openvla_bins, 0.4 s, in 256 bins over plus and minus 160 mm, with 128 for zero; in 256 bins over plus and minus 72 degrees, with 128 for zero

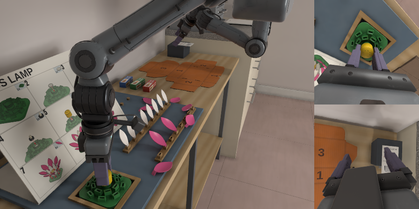R 113 -383 1567, -47 52 71, 19 -72 67, 94. L -128 169 653, 0 89 46, 2 46 -89, 33. Base. Camera 512, 0 -89 -46

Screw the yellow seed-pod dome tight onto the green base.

128 128 128 128 128 128 255 128 129 128 128 199 164 80 128 128 128
